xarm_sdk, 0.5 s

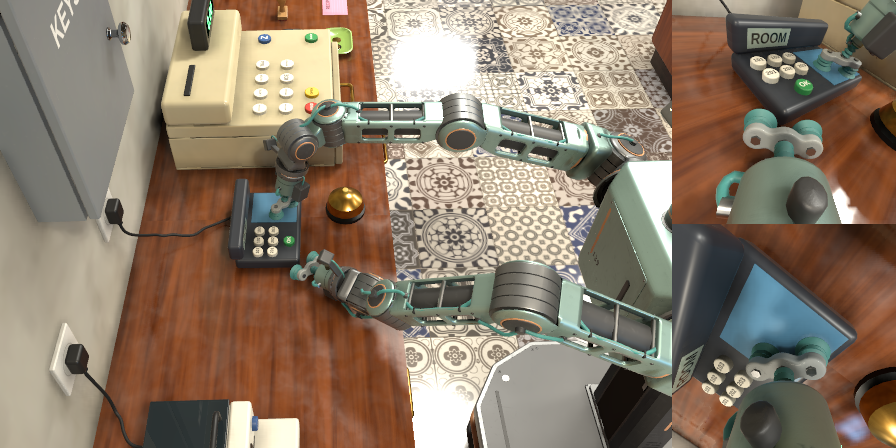R 781 -226 30, 23 12 -97, -63 -74 -24, 0. L 732 -78 22, 66 -66 -35, -71 -71 0, 40. Camera 685 762 1125, -2 -65 -76, -100 3 -1
right.set_servo_cartesian([780.8, -226.4, 30.1, -166.1, -5.3, -41.7])
right.set_gripper_position(0)
left.set_servo_cartesian([732.0, -77.6, 22.3, 179.9, -69.2, -44.7])
left.set_gripper_position(850)

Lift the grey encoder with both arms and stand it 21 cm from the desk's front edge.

right.set_servo_cartesian([781.9, -225.3, 23.0, -165.7, -5.5, -41.6])
left.set_servo_cartesian([748.3, -94.0, 18.9, 179.1, -69.4, -43.9])
left.set_gripper_position(0)
